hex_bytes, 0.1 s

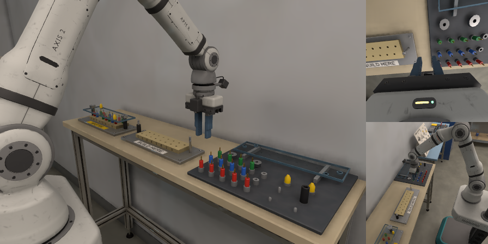R 60 269 757, 0 100 0, 71 0 -70, 26. Base. Camera 373, 0 29 96, 100 1 0

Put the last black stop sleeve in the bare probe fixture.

7F2927802800800800C3B800800800
